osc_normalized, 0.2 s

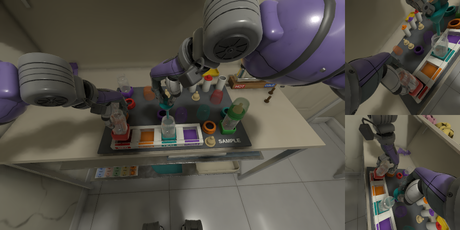R 415 0 231, 0 0 -100, 67 74 0, 8, tips 16 36 123, 24 59 125, 7 59 125, -10 43 55. L 423 168 142, -11 11 -99, -93 33 14, 44, tips 16 -17 125, 24 -76 126, 6 -76 125, -10 -43 55. Base. Head -3 53. Camera 166 -4 489, 61 -3 -80, -5 -100 0

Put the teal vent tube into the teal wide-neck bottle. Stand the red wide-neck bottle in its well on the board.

[0.003, -0.005, -0.050, 0.000, 0.000, 0.000, 1.00, 0.000, 0.000, 0.000, 0.000, 0.000, 0.000, 0.000, 0.000, 0.000, 0.000, 0.000, 0.000, 0.000, 0.000, -0.032, 0.000, 0.000, 0.000, 0.41, 0.000, 0.000, 0.000, 0.000, 0.000, 0.000, 0.000, 0.000, 0.000, 0.000, 0.000, 0.000, 0.000, 0.000, 0.000, 0.000, 0.000]
